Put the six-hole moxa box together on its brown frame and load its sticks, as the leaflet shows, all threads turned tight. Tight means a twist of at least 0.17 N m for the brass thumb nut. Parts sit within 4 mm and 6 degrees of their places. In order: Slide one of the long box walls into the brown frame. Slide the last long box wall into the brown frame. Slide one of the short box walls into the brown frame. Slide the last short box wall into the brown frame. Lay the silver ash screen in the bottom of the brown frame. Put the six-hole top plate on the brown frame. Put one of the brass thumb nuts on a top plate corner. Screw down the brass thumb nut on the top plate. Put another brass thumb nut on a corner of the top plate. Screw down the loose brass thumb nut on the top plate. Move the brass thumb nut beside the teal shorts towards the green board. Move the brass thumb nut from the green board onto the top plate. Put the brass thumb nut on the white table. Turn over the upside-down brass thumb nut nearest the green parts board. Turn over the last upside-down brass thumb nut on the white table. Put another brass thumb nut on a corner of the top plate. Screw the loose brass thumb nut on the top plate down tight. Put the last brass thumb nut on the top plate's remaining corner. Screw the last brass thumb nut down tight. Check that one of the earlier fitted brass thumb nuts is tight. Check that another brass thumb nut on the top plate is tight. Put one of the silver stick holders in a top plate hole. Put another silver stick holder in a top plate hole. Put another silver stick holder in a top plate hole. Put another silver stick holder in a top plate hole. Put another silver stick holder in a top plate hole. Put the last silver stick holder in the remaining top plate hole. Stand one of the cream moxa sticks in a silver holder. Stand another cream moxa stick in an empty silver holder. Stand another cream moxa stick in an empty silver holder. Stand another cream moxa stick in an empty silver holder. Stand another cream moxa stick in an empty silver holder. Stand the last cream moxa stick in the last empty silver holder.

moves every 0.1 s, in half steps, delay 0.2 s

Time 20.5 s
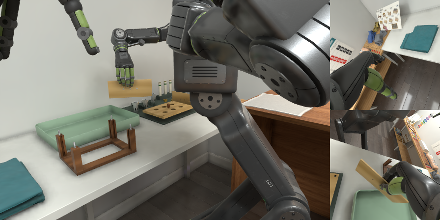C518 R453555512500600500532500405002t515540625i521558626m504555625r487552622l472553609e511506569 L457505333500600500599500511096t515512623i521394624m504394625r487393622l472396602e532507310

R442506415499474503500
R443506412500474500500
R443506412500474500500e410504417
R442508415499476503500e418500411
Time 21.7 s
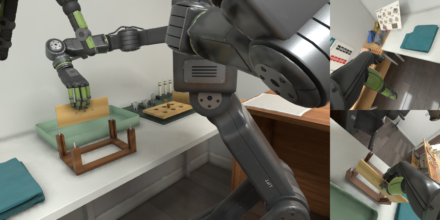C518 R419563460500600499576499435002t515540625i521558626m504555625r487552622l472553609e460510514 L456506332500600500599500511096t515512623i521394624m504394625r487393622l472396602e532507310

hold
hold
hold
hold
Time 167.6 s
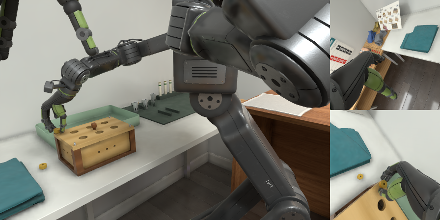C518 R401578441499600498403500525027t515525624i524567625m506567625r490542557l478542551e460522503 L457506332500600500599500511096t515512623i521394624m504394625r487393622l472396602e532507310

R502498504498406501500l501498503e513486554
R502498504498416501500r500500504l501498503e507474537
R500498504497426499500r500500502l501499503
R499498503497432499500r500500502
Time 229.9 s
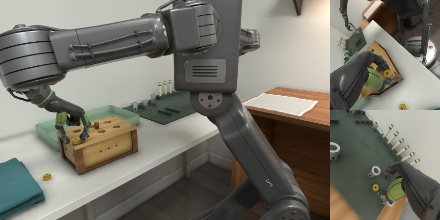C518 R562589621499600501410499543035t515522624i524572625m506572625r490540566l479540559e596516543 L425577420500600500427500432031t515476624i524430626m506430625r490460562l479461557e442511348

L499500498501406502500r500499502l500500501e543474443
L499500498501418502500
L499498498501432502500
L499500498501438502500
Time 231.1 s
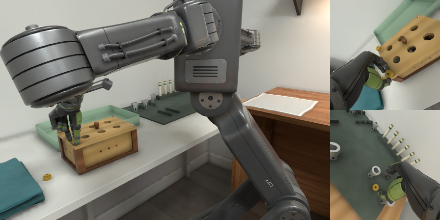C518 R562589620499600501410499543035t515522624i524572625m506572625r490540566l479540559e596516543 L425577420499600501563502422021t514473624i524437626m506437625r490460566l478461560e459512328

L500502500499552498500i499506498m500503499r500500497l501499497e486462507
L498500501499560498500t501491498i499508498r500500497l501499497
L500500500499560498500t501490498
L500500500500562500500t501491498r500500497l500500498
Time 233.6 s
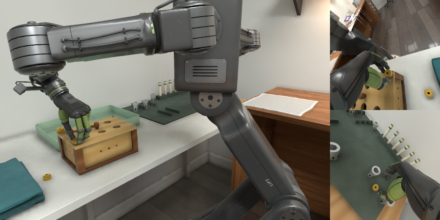C518 R562589621499600501410499543035t515522624i524572625m506572625r490540566l479540559e596516543 L426577421501600501408500540018t513470624i524435626m506439624r490457556l478458551e434509370

L499498494500408500500t502506500i500495500m500493501r500503503l500502504e521502434
L500498496500400500500t501504500i500498500r500502506l500501503
L499496498500398500500r500501506l501502505e535500418
L501498497502394499500r500500503l500500503e541494415
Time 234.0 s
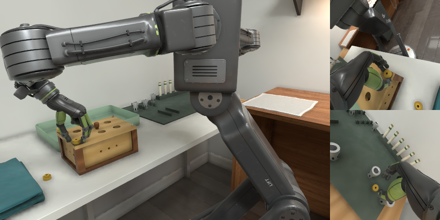C518 R562589620499600501410499543035t515522624i524572625m506572625r490540566l479540559e596516543 L425577420500600500401500483030t514475624i524429626m506432625r490459558l478459553e437510361

L501498497502394499500r500500502l500500503
L498498496500396500500r500500502l500500502
L498498496501402502500e548482434
L499500498501406502500r500500502l501500501
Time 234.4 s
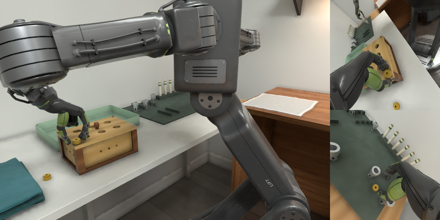C518 R562589621499600501410499543035t515522624i524572625m506572625r490540566l479540559e596516543 L425577420501600500443501418031t515476624i524430626m506430625r490460563l478460557e445509343

L499500498501420502500r500500502l501500501e528468466
L499498498501434502500
L497498499501440502500l500501501
L499500498500440500500t500495500i500507499m500505500e519514484
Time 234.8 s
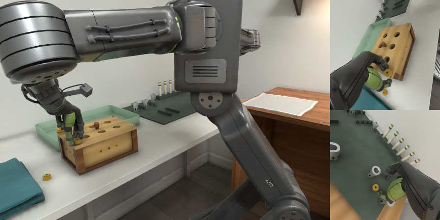C518 R562589620499600501410498543035t515522624i524572625m506572625r490540566l479540559e596516543 L425577419500600500505500400031t515476624i524430626m506430625r490460566l479460559e454504332

L500500500502438499500e521540483
L496502497503438501500m500505500e519550489
L495500498501452502500t500496500i499499500m500505500
L495498498501472502500t500499500
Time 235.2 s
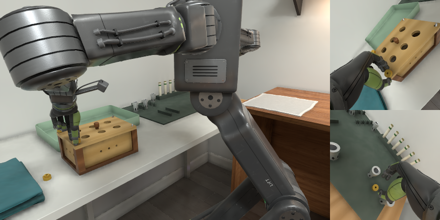C518 R562589621499600501410499543035t515522624i524572625m506572625r490540566l479540559e596516543 L425577419500600501549500413022t515472624i524435625m506435625r490460566l478461560e458506328

L496498500501496502500t501495499i499503500m500501499r500500499l501500499
L497500499500514500500t502489497i499506499m500503498r500500497l501500497
L500502500499536498500t502483495i499508498m500505497e493478504
L502502499499554498500t501487496i499506498m500503498r500500497l501500497e483454511
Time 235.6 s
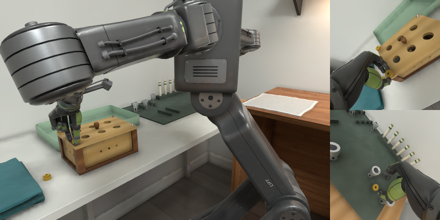C518 R562589620499600501410498543035t515522624i524572625m506572625r490540566l479540559e596516543 L425577419499600501561501421020t515472624i523436625m506438625r490460566l479461559e459511328

L500500500499560498500t501490497m500501499r500500497l501499497
L500500500499560498500t501492498i500506498m500501500
L502498499502560499500r500500497l500500498
L502498499502560499500l500500498
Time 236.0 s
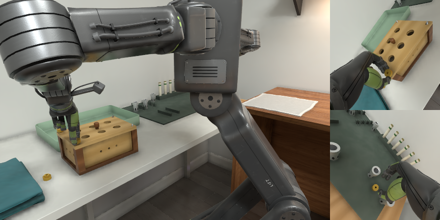C518 R562589621499600501410499543035t515522624i524572625m506572625r490540566l479540559e596516543 L425577419500600500526500404017t515469624i523436625m506440623r490460561l479460555e456504329

L504500498502566499500t502491498i499508498m499503499r500499497l500500498
L504498498502582499500l500499498
L502498499502598499500r500499498e455514558
L503498501502604499500
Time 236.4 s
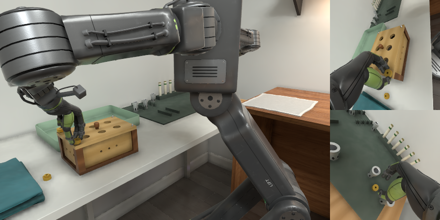C518 R562589621499600501410499543035t515522624i524572625m506572625r490540566l479540559e596516543 L425577420500600501478501403016t514469624i524435625m506440624r490459558l479460553e453506333

L500498500500606500500r499499499l500499499
L502500499500606500500e455504585
L501500497501606502500t501489497i499509498m501503499r500499499
L499500498501604502500t501490497i499508498m501502499r500499499e468494580
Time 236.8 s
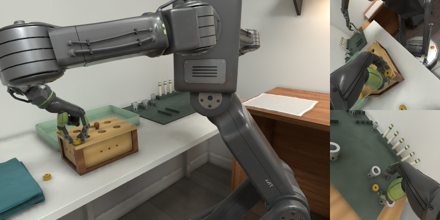C518 R562589621499600501410499543035t515522624i524572625m506572625r490540566l479540559e596516543 L425577420501600501415501447016t515469624i524436625m505440624r490458557l478459551e442510348

L499500498500602500500
L499500498498588501500t501490497i498509497m500503499
L498500496499566503500t501488497i498510497m499505499
L496500497501536502500t501487496i498511497m499506498e494490523
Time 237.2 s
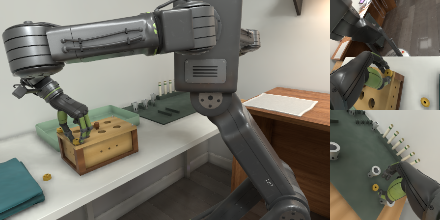C518 R562589621499600501410499543035t515522624i524572625m506572625r490540566l479540559e596516543 L426577421501600502402501522016t515468624i524435626m507440624r490458556l478459551e435509365

hold
hold
Lm500505498
L498500496498492501500t500494498i499505498m500502499
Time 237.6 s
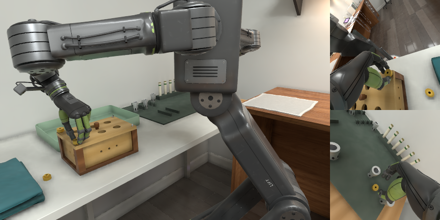C518 R562589621499600501410499543035t515522624i524572625m506572625r490540566l479540559e597516543 L426577421501600501410501544015t515468624i524435626m506441624r490458556l478459551e434508371

L499500494500480500500t500501500i500499500m500499500
L497498495501456502500t500502500i500497500m500498500
L497496495501432502500t501504500i500495500m500496500
L499498494500410500500t501506500i500495500m500493500r500501502l500501501e517500440
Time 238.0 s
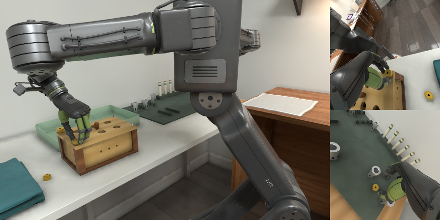C518 R562589621499600501410499543035t515522624i524572625m506572625r490540566l479540559e596516543 L426577420501600501406501534018t514470624i524434625m506439624r490458556l478459551e434508370

L500498496499398498500i500498500m500492500r500501504l500501503
L498498496500396500500m501495501r500503505l501503504
L500498496500396500500r500501506l501501505e541498415
L500498496500394500500
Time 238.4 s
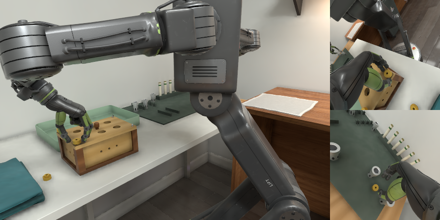C518 R562589620499600501410499543035t515522624i524572625m506572625r490540566l479540559e596516543 L426577420501600501405501468030t515476624i524430625m506431625r490459559l478460553e438509357

L499498498500394500500r500499503l500500502
L499500498500396500500r500500502l500500502e552486428
L498500496501402502500r500500502e543470443
L499498498501416502500l500500502
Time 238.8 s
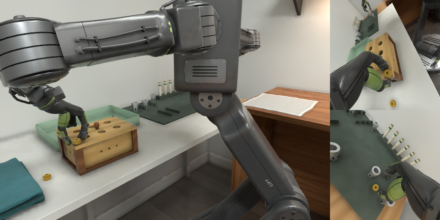C518 R562589620499600501410499543035t515522624i524572625m506572625r490540566l479540559e596516543 L425577419500600500456500410031t515476624i523430625m507430625r490459564l479461557e447508340

L499498498503432501500
L499498498501440502500e515478481
Re500498500 L499500498500442500500t500494501i500505500m500505500e514494487
Re500496500 L498500501503440501500t500491501e517526485
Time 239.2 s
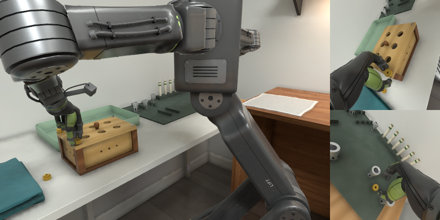C518 R562589621499600501410498543035t515522624i524572625m506572625r490540566l479540559e596516543 L425577419500600500514500401031t515476624i523430625m507430625r490460566l478461559e455503331

L496502497503438501500t500496500i500505500m500505500e520548486
L494500496501448502500t500498500i500506500m500505500
L495498498501466502500t501495498i500502499m500501499
Lt501488497i499504498m500503498r500500498l501500498
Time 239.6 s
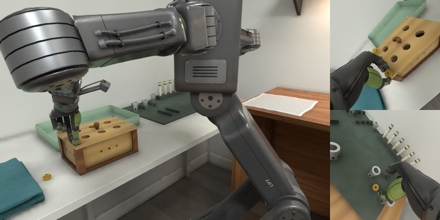C518 R562589620499600501410499543035t515522624i524572625m506572625r490540566l479540559e596515543 L425577419500600501555501416021t514471625i524435626m507436625r490460566l478461560e458507328

L497500499500506500500t502481494i499506497m499505497r500500497
L500500500500528500500i499507498l501499497
L500500500499546498500i499508498r500500497e488466508
L500500500499556498500t503487497m500501500r500500497l501500498e480454514
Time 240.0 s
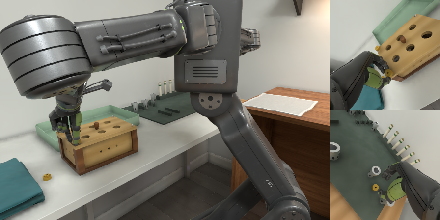C518 R562589620499600501410499543035t515522624i524572625m506572625r490540566l479540559e596515543 L425577419499600501559501419015t513468624i524435625m506440623r490460564l479461558e459509328

L500500500499558498500t504491498i499508498r500500497l500500498
L502500499499558498500r500500497l500500498
L504500500501560497500l500500498
L504500500502560499500r500499497l500499498
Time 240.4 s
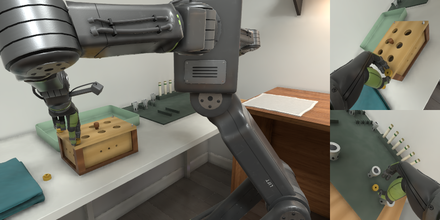C518 R562589621499600501410499543035t515522624i524572625m506572625r490540566l479540559e596515543 L425577419499600500521500402015t514468624i524435625m506440623r490460560l479460555e456502330

L504498500502570499500t503488497l500499498
L504498500502588499500t503486496i499509498m500502499
L503498501502600499500t503485495i498510497m500503499r500499499l500499499e453518563
L501498502502606499500t503484495i498512497m500504499l500499499
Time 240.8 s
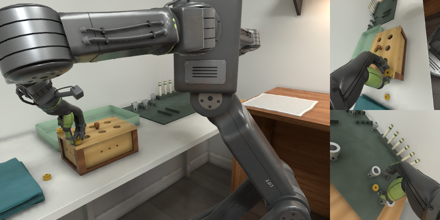C518 R562589620499600501410499543035t515522624i524572625m506572625r490540566l479540559e596515543 L425577419500600500471500404015t515468624i524435625m506440623r490459557l479459552e452505334

L500498500502608499500r499499499e450506585
L502498499500606500500t502484495r499499499
L501500497501606502500e462496586
L501500497501606502500t501490497i499510497m500502499r500499499
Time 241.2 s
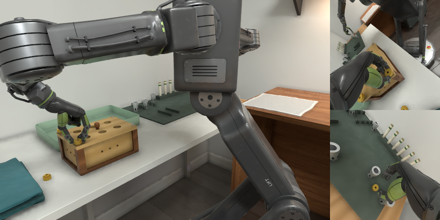C518 R562589621499600501410499543035t515522624i524572625m506572625r490540566l479540559e596515543 L426577420501600502411502454015t515467624i524434626m506441624r490458556l478458551e441508350

L498498496499596503500
L498500496499580503500e483492557
L496500497500554500500t502488497i498511497m500503499
L496498497500524500500t502487496i498512496m500504498
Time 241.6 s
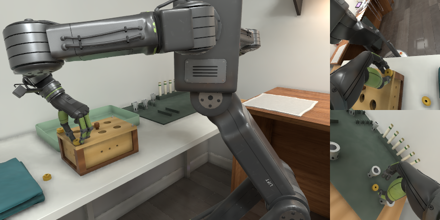C518 R562589621499600501410499543035t515522624i524572625m506572625r490540566l479540559e596515543 L426577420501600502404500527015t515467624i524434626m506440624r490457556l478458551e435508366

Lt502485495i498513496m500505498
L499500498
hold
L498500496500496500500t501492498i499506498m500502499
L499498494500490500500t500500501i499500500m500499500
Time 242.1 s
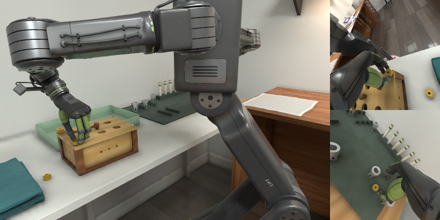C518 R562589620499600501410499543035t515522624i524572625m506572625r490540566l479540559e596515543 L426577420501600501410501544014t515467624i524434626m506441623r490457556l478458551e434507371

L498498492501470502500t500502500i500498500m500498500
L498498492500444500500t501504500i500496500m500496500
L499498494500420500500t501507499i500493499m500493500r500501502l500501501e515500448
L499498494500404500500t502507499i500497500m500492501r500503503l500501503
